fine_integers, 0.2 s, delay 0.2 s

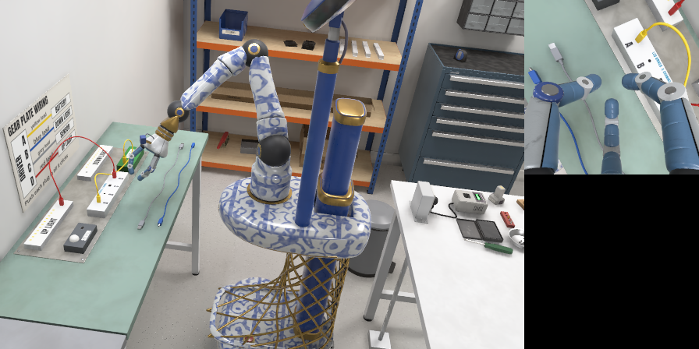R 505 69 971, 43 49 -76, 60 -79 -17, 28, tips 0 -22 147, 20 11 147, -19 11 147. Base. Camera 44 1389 1895, 3 -84 -55, -99 -9 9
50512,6909,97134,-25339,-7679,-8353,2848,0,-2204,14665,1955,1088,14680,-1926,1125,14687,0,0,0

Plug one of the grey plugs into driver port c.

48202,9734,95376,-24522,-2958,-4708,2849,0,-2220,14671,1979,1110,14691,-1905,1091,14705,13,-6,1
